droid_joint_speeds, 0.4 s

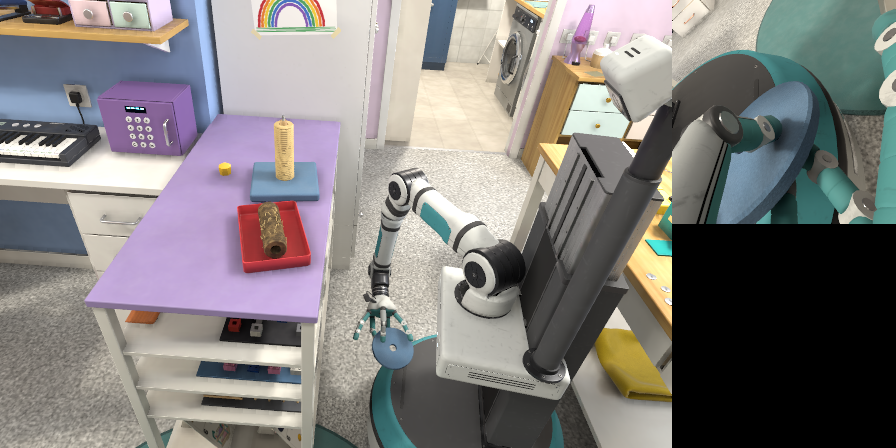R joints 49 78 96 28 71 3, 297 -103 335, -19 89 -41, 8 -40 -91, 6, tips 0 -16 146, 90 -29 145, 7 6 145, -5 7 145, -89 -29 145. Torso joints 333. Base. Camera 308 875 1505, 14 -80 -59, -98 -20 4

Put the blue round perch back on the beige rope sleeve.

[0.00, 0.04, -0.04, 0.00, 0.00, 0.00, 1.00, 0.000, 0.003, 0.000, 0.000, 0.000, 0.000, 0.000, 0.000, 0.000, -0.005, 0.001, 0.004, 0.000, 0.000, 0.000, 0.077, 0.000, 0.000, 0.000]
